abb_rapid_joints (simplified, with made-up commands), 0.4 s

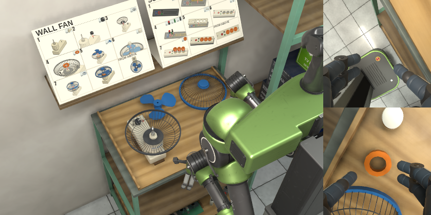R joints -12 4 107 -35 -90 -124, 518 -190 916, 1 0 -100, -64 77 0, 63, tips 0 -41 146, 12 39 147, -12 39 147. L joints -2 -42 143 13 -68 138, 265 222 918, 3 21 -98, 79 -61 -10, 51, tips 0 35 145, 12 -34 147, -12 -34 147. Torso joints 679. Base. Camera -407 675 2354, 57 -29 -77, -47 -88 -1
T_ROB_R: MoveAbsJ [-12.2,4.4,106.8,-34.7,-89.6,-124.1], v10, fine, tool0;
T_ROB_R: g_MoveTo 62.8;
T_ROB_R: Set_thumb [0.0,-40.6,145.8];
T_ROB_R: Set_index [11.5,39.1,146.9];
T_ROB_R: Set_middle [-11.5,39.3,146.8];
T_ROB_L: MoveAbsJ [-1.8,-41.9,142.6,13.1,-67.7,138.4], v10, fine, tool0;
T_ROB_L: g_MoveTo 51.3;
T_ROB_L: Set_thumb [0.0,34.7,145.3];
T_ROB_L: Set_index [11.5,-33.6,146.8];
T_ROB_L: Set_middle [-11.5,-33.8,146.7];
Set_torso [679.4];
Set_base [0.0,0.0,0.0];

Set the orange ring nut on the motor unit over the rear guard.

T_ROB_R: MoveAbsJ [-12.3,4.2,106.1,-34.7,-89.0,-123.5], v10, fine, tool0;
T_ROB_R: g_MoveTo 63.0;
T_ROB_R: Set_thumb [0.0,-40.0,145.5];
T_ROB_R: Set_index [11.5,38.9,146.9];
T_ROB_R: Set_middle [-11.5,39.7,146.9];
T_ROB_L: g_MoveTo 51.8;
T_ROB_L: Set_thumb [0.0,34.7,145.9];
T_ROB_L: Set_index [11.5,-33.9,146.8];
T_ROB_L: Set_middle [-11.5,-33.4,147.0];
Set_base [0.1,-0.1,0.0];
